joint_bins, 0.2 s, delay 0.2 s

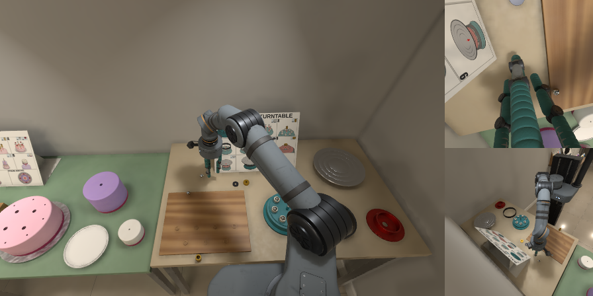R joints 20 -51 68 61 -16 60 75, 617 197 82, -1 0 -100, -87 -50 1, 40. Torso joints 866. Base. Camera 20 166 879, 68 -2 -73, -3 -100 0

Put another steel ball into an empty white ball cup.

112 144 139 111 126 135 126 79 128 128 128 128
